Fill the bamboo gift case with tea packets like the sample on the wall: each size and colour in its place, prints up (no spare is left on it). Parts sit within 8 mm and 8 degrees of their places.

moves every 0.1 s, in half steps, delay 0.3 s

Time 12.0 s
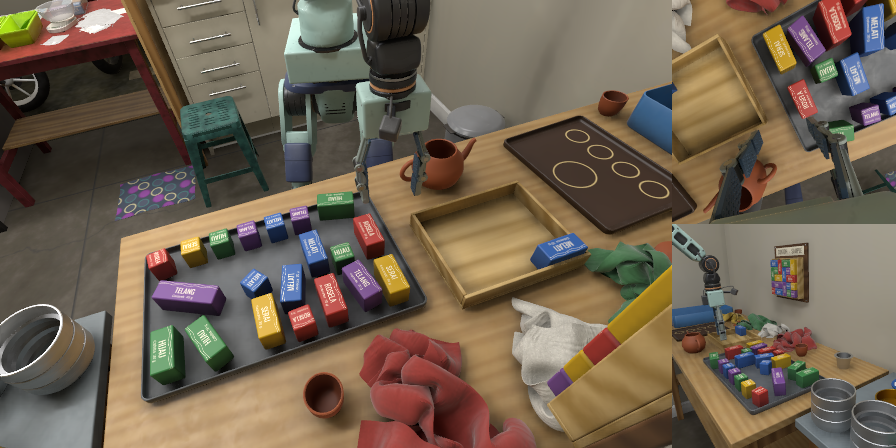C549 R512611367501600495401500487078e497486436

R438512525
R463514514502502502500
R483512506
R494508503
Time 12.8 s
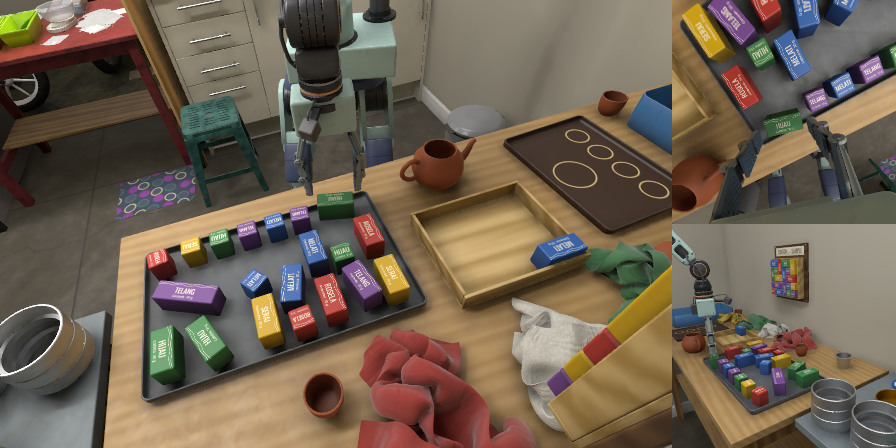C549 R489615376500600498400500493078e488483440

R502508498500502500500
R502516498500504500500
R502526496
R500530498502502500500
R500526500
R500520498
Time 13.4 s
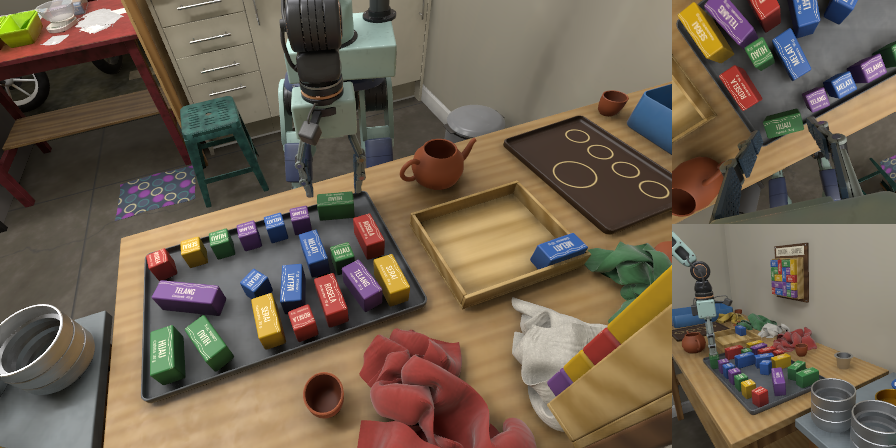C549 R489617376500600498400500495078e488484438

hold
hold
hold
R500500502
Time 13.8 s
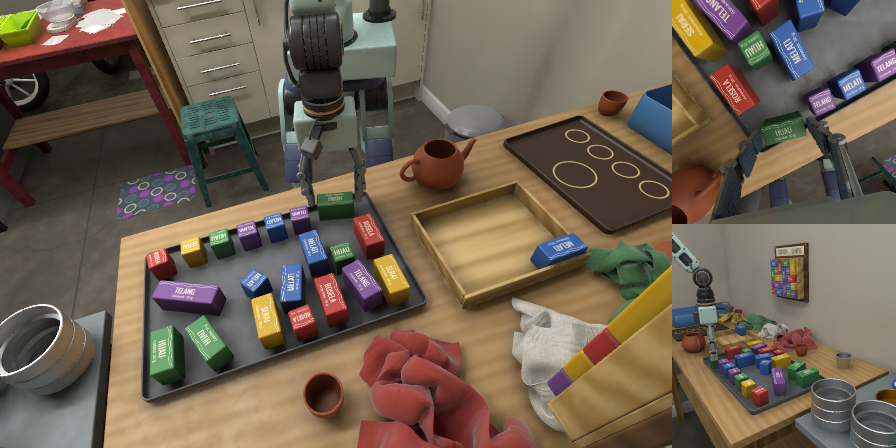C549 R489622376500600499400500496078e488487434

R500500502500500500490
R500500500
hold
hold
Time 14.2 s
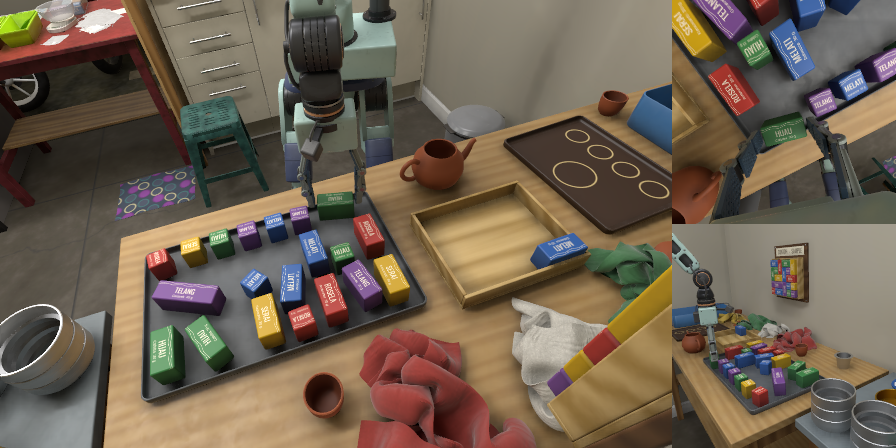C549 R489623376500600499400500496078e488487434

R500498500
R500488500500500500496
R500472500
R502448500
R506430499500502500500
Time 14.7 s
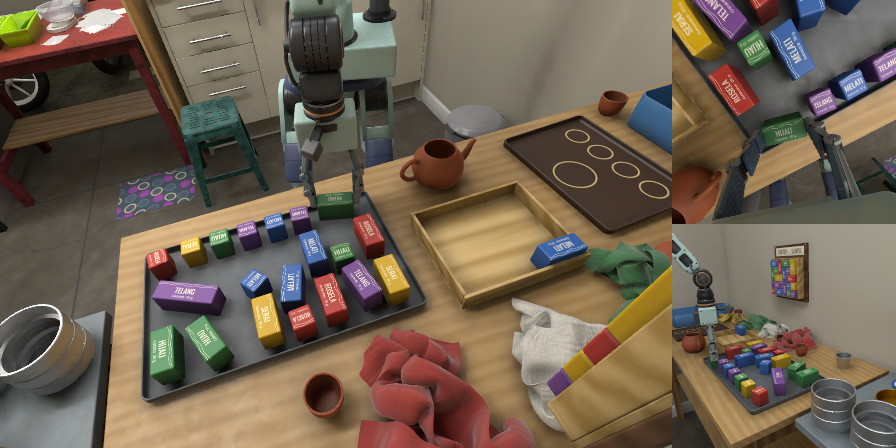C549 R489623376500600499400500496070e488487434

R530430495500512500500
R555442488500522500500
R575462484500528500500
R584478480502532500500
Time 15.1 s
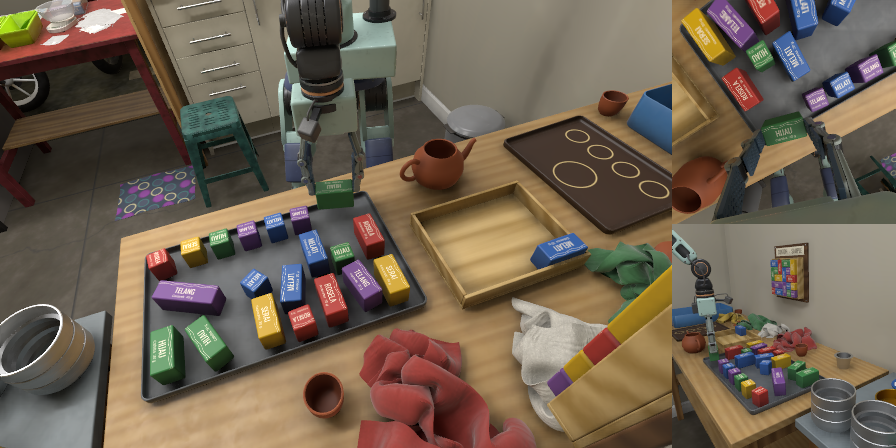C549 R490612376500600499400500496069e488483441

R588490480502536498500
R588498480500536498500
R588500480498536498500
R588500480500536500500
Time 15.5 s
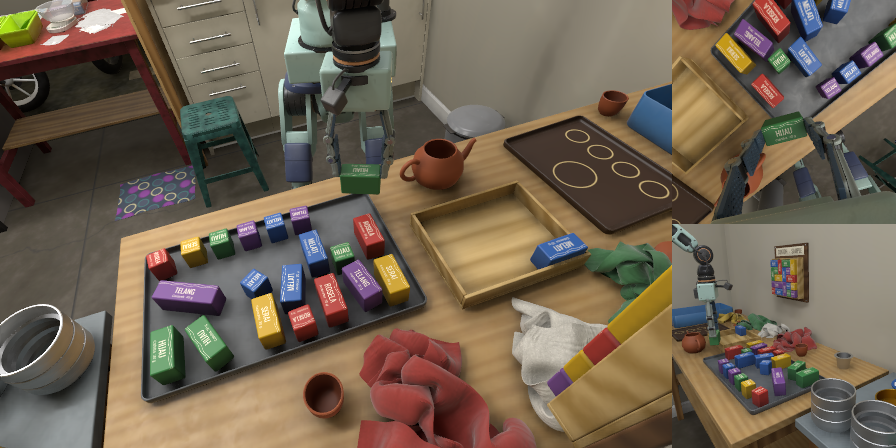C549 R504603372499600499401500516069e495481443

R588500480500536500500
R588500480500534498500
R586500480498534498500
R588500480498536498500
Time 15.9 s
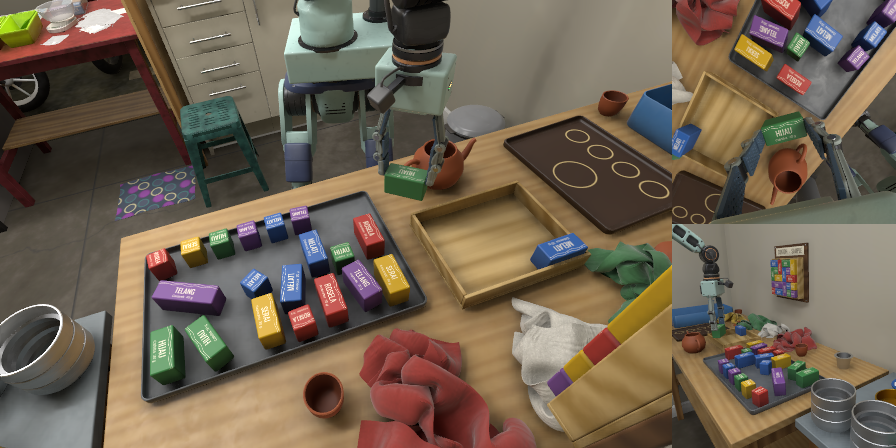C549 R524603368499600499410500543069e504485439

R591500482500536498500
R587500482500534498500
R588502480500534500500
R588502480498534500500
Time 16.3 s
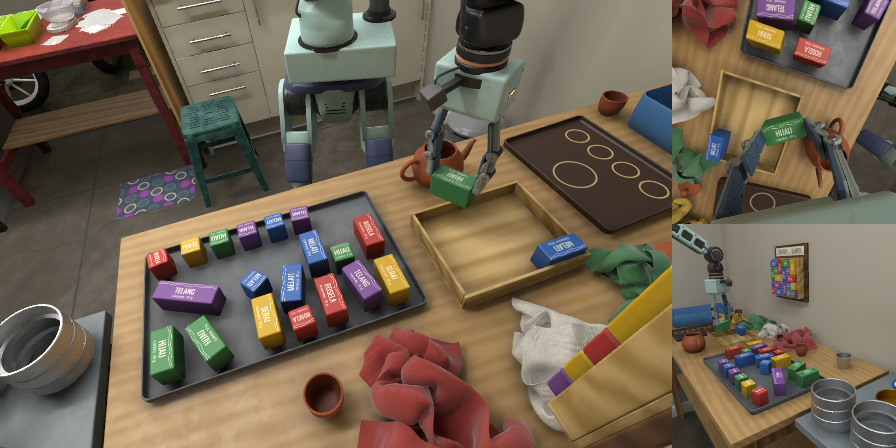C549 R543603363500600499424500566069e515491436

R588506480498536498500
R587510482500536498500
R577518483500530498500
R561524485498524498500
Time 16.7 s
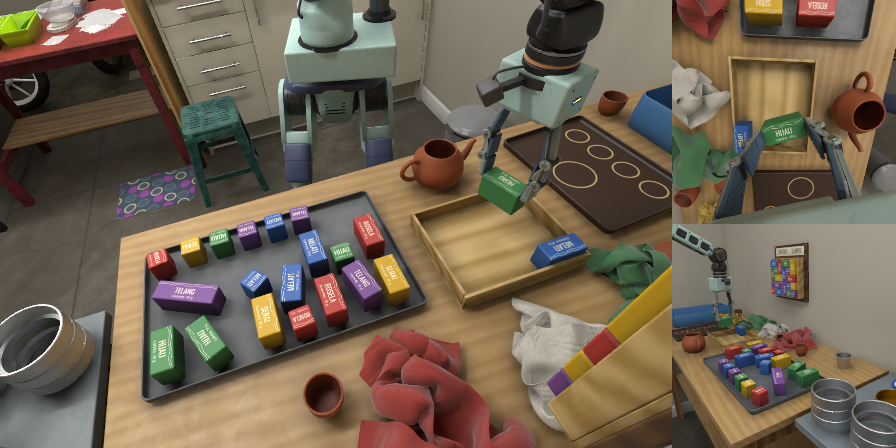C549 R562603359499600499444500583069e526500432

R535522492498514498500
R516518496500506498500
R504510498
R500504500
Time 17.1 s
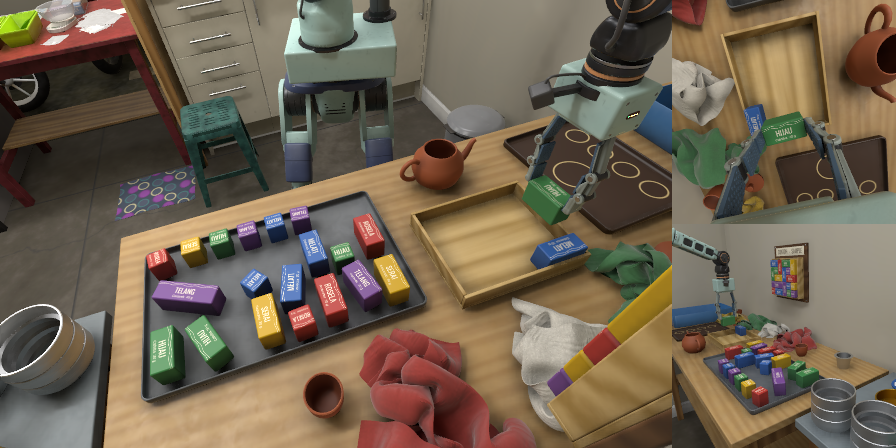C549 R579607355500600499465501594069e536512428

R500502500
hold
R500500500
hold
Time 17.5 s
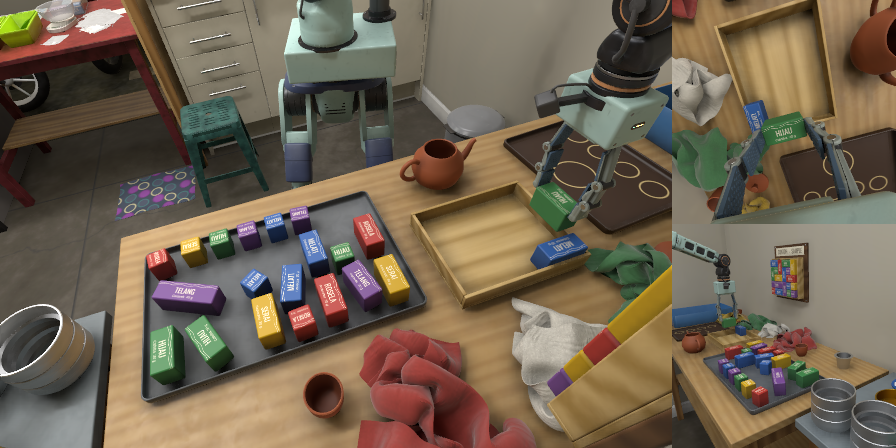C549 R581609354501600499468501595069e537514427

hold
R500506502500502502500
R498514502
R498520500500502502500
R500524498
R502528498
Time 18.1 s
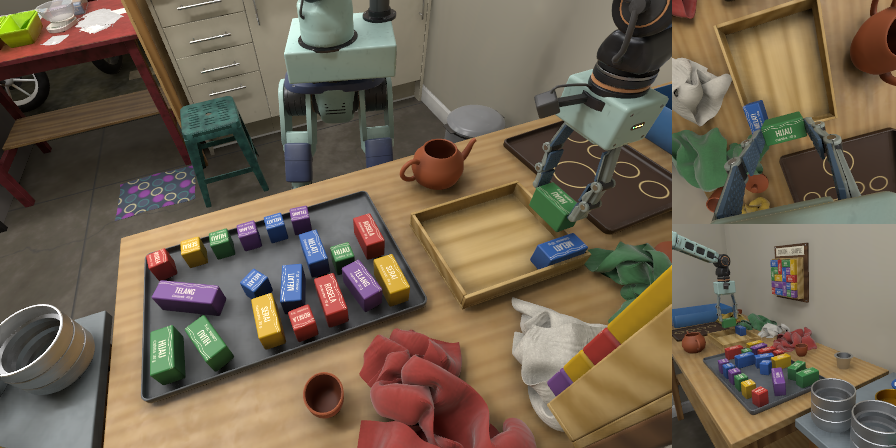C549 R581610355500600499468501595069e537515427

R504530496
R504528498
R506524497
R504514500
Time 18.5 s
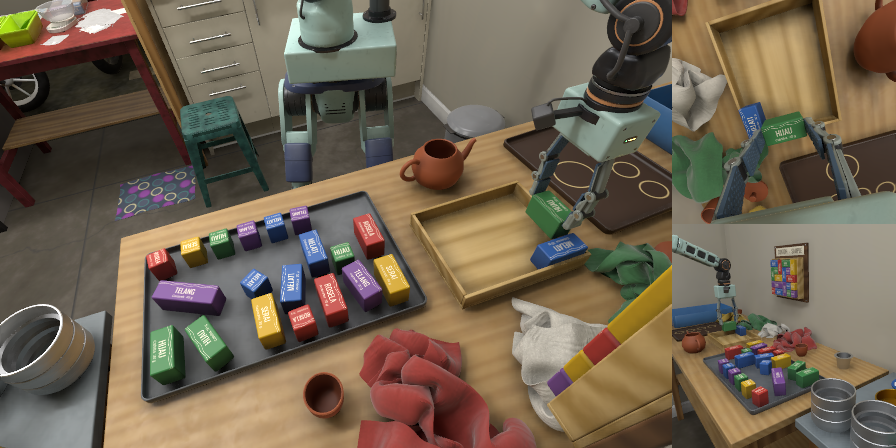C549 R581615354499600499469500595069e538517426

R502508500
hold
hold
R500500500500500500510
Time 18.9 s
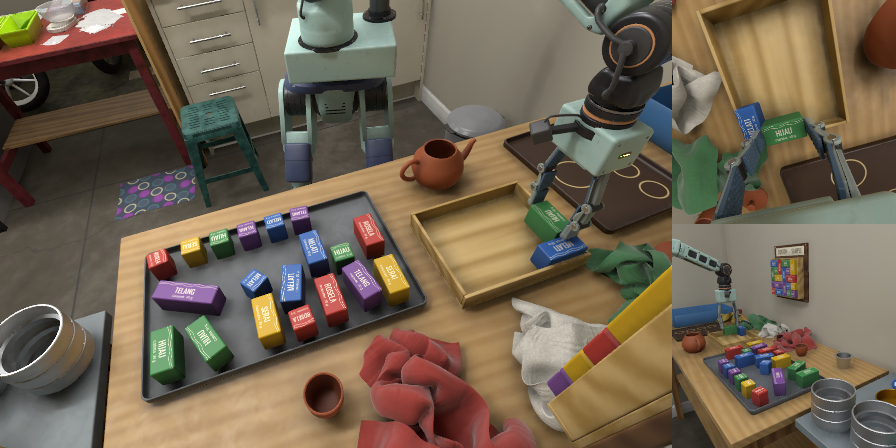C549 R582620354499600499469500595069e539520425

R500500500500500500507
hold
hold
R500498500
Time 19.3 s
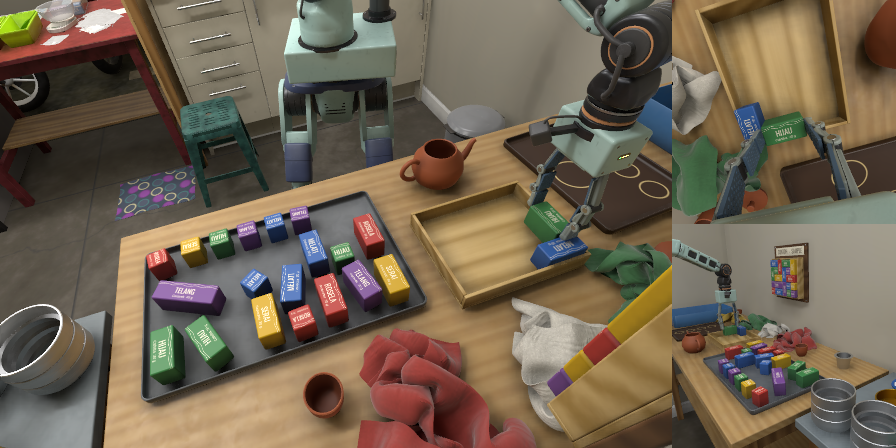C549 R582620354499600499469500595072e539520425

R500486500
R496472500
R476464499
R450464500
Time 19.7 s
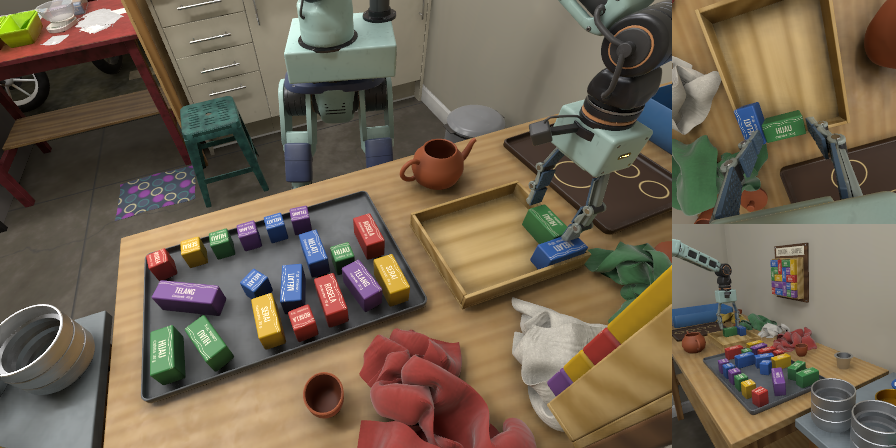C549 R582620354499600499469500595077e539520425

R421472499
R403482499
R393492500
R394496502
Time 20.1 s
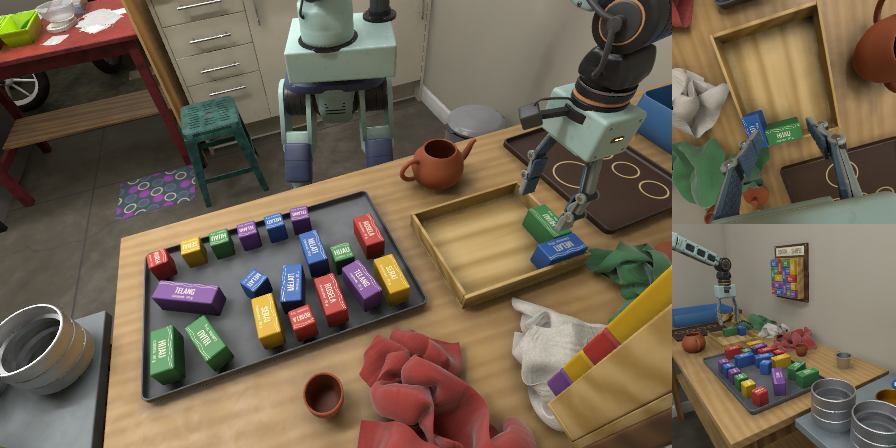C549 R574613354499600499469501595076e536514427

R393498500
R395500500
R395502500
R393500500
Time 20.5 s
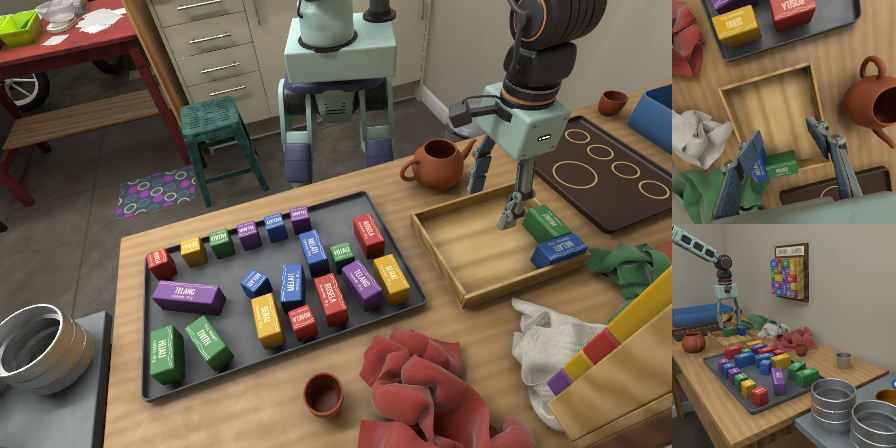C549 R551611354500600499469501595076e525503429

R393500500
R393500500
R393500500500498500500
R391500500
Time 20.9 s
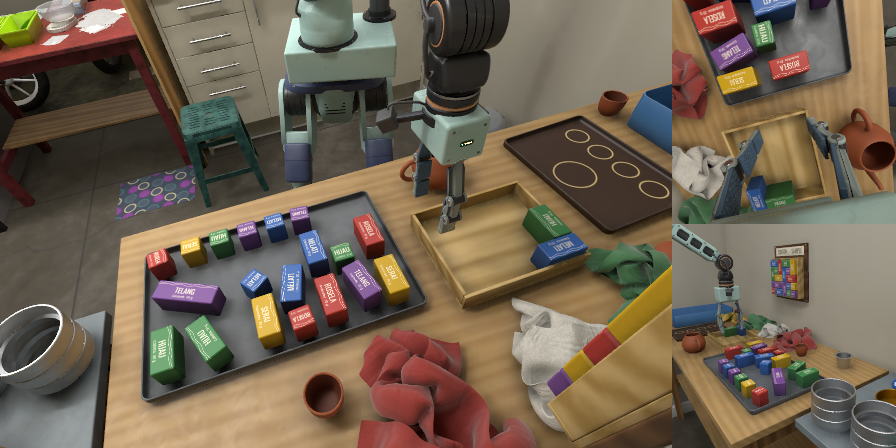C549 R528611354500600499469501595076e515497429

R391500500
R391498500
R393500500
R393500500
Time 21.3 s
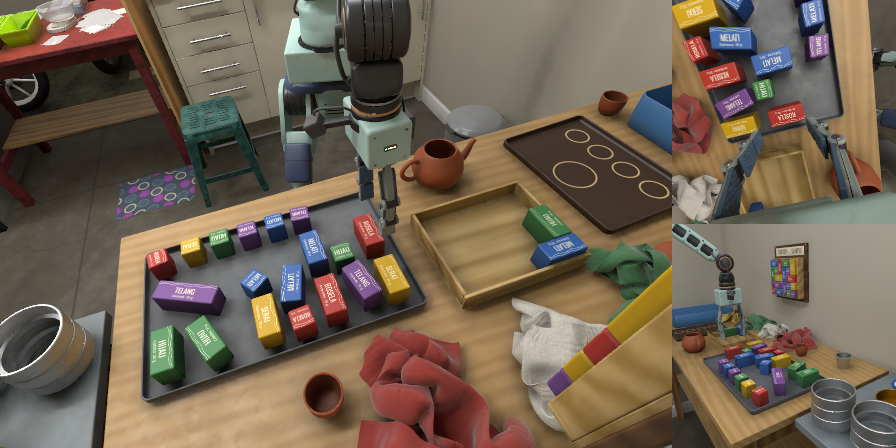C549 R504611355500600499468501595077e504493429

R391500500
R395500500
R393500500
R393500500
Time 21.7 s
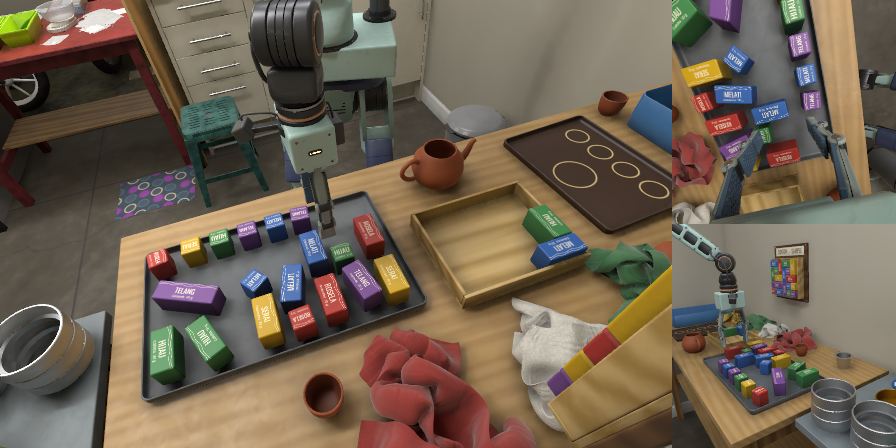C549 R480611355500600499468501595076e494492428

R393500500
R397500499
R405502501
R422502501
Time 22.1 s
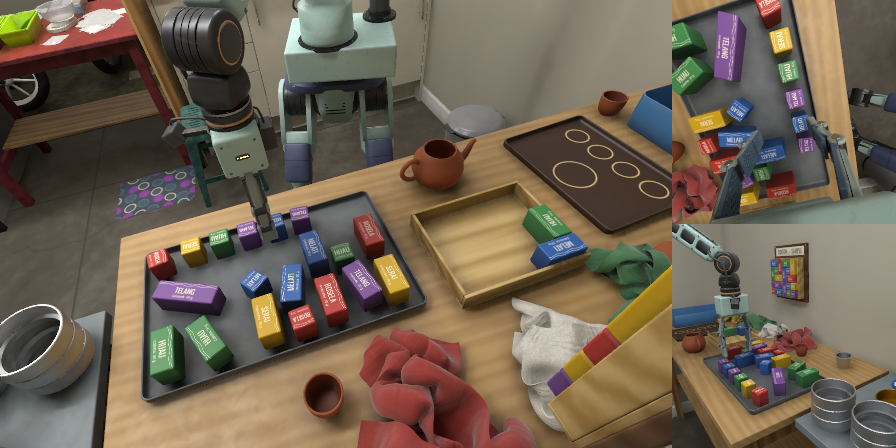C549 R457611355500600499468501595076e483494426

R448502500
R468504500
R486502500
hold
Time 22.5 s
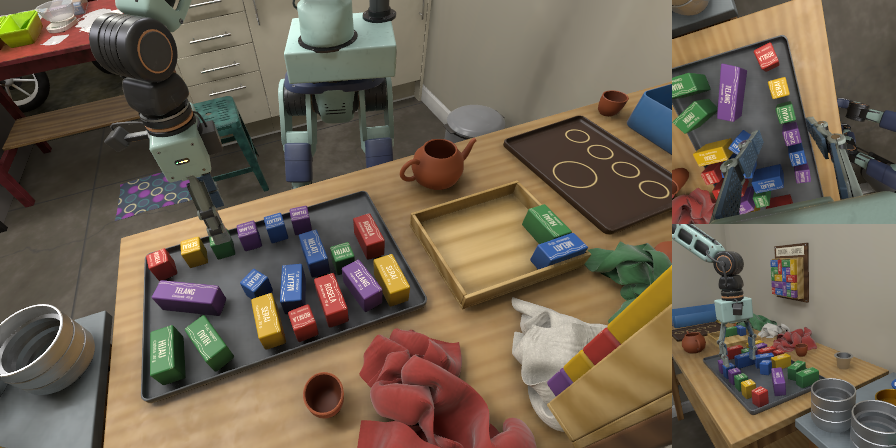C549 R438611355500600499468501595076e474497424

R500500500
hold
hold
R500504500500500500468
R500510502
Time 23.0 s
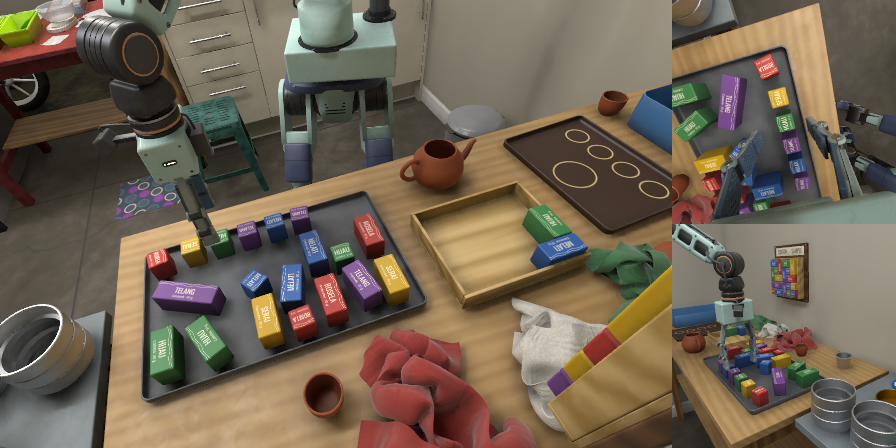C549 R435612355500600499468501595076e472498423

R500518502
R500524502
R500528502
R500530502
R500528500
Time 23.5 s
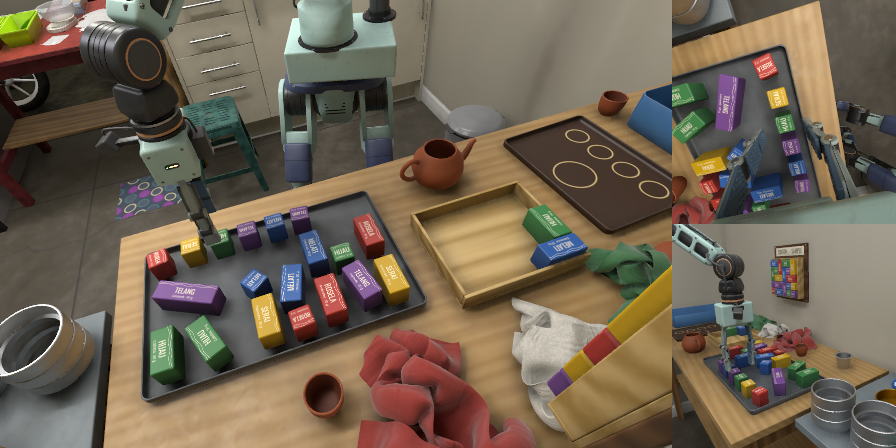C549 R435614355500600499468501595058e472499423

R500526500
R500520500
R500512500
R500506500
